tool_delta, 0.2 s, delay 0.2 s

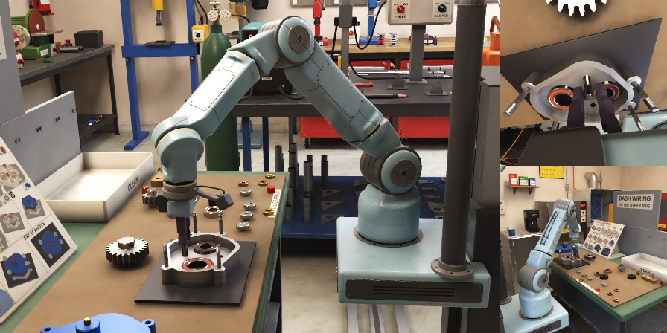R -147 489 1108, -1 100 -1, 12 1 99, 17. Base. Camera 563, -1 30 95, 100 3 0

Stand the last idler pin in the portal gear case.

R500499448500500500500 B500500500
